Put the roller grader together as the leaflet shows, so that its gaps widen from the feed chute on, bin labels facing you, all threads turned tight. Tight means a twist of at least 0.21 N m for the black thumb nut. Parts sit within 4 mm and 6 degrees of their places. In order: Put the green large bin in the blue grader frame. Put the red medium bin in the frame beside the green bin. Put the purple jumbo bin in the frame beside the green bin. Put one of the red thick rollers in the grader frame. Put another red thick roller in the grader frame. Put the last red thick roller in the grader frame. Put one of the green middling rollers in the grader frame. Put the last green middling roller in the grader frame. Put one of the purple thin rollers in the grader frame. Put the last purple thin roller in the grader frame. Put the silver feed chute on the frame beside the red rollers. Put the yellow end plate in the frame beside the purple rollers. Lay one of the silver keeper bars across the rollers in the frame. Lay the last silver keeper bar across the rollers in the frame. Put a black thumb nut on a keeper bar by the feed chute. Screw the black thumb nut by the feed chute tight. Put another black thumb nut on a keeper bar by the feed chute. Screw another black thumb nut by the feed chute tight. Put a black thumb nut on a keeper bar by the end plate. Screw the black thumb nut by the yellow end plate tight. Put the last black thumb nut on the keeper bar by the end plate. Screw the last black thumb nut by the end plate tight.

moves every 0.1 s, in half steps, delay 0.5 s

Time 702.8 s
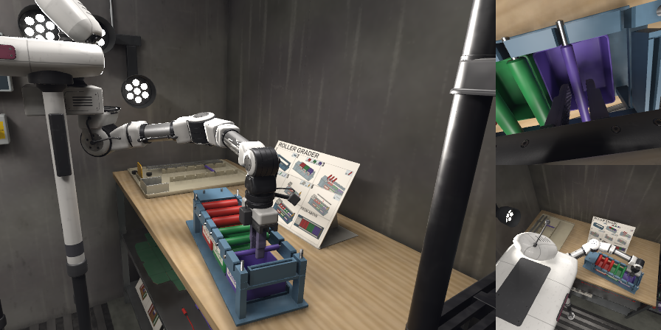C516 R508611425501600500537500407023e465546505

R482472583500514500500
R479484600500516500500
R476488608500518500500
R474490608500518502500
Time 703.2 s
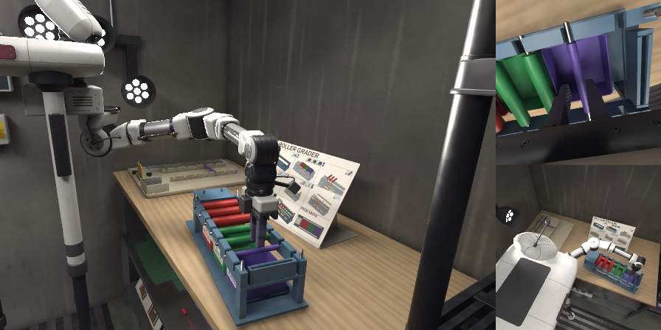C516 R507601428501600500536500407023e464541508

R474490608500518502500
R476490610502520500500e471496602
R476490610502520500500
R474490610500518502500
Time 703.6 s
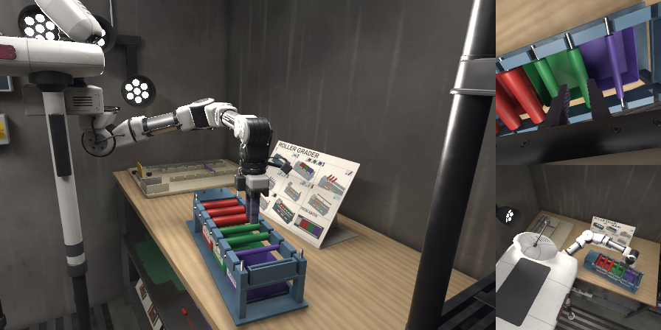C516 R503596448501600500525500403026e463535529

R474490610500518502500
R474490610500518500500
R476492610502518500500
R476492610502518500500
